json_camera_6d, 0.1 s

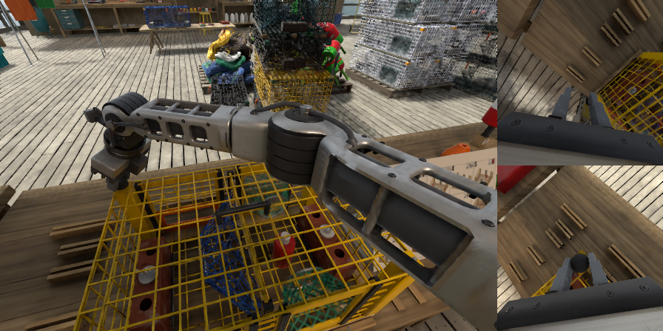R -303 34 504, -48 58 66, 27 -62 74, 30. L -446 167 229, 0 77 64, 73 -44 52, 32. Base. Head -13 40. Camera 1346, 0 -77 -64
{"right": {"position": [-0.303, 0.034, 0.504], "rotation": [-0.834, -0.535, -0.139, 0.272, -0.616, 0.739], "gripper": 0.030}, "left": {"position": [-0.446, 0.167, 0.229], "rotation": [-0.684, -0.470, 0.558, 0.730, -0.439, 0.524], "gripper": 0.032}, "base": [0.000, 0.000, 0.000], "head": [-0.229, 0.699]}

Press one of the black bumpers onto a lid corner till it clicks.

{"right": {"position": [-0.303, 0.038, 0.508], "rotation": [-0.834, -0.534, -0.138, 0.272, -0.616, 0.739], "gripper": 0.021}, "left": {"position": [-0.446, 0.167, 0.229], "rotation": [-0.684, -0.470, 0.558, 0.729, -0.439, 0.524], "gripper": 0.032}, "base": [0.000, 0.000, 0.000], "head": [-0.227, 0.699]}
